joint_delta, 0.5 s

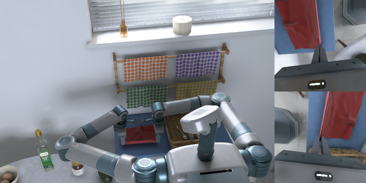R joints 88 2 -92 96 80 -88 4, 551 119 59, 14 0 -99, 99 -1 14, 8. L joints 79 60 -79 118 78 -89 -32, 559 327 60, 14 0 -99, -99 0 -14, 2. Torso joints 610. Base. Camera -752 311 1364, 81 -5 -58, -10 -99 -5

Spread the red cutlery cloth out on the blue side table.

R474498494530507498532498 L475515490534501501520498 B500500500
